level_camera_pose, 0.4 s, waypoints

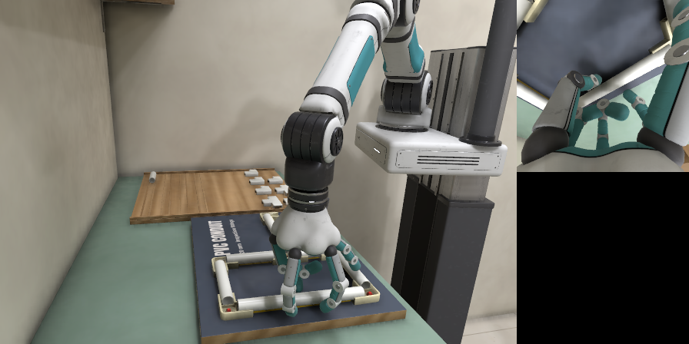R 79 345 493, 0 100 0, 20 0 -98, 55, tips 0 -17 147, 111 -36 130, 26 36 147, -27 36 147, 20 6 93. Base. Camera 387, 1 28 96, 100 -3 0
R520586373500600500520500402055t500500500i500500500m500500500r500500500l500500500 B500500500

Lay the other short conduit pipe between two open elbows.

R514577384500600500510500401055i501500499m501501500r500500499
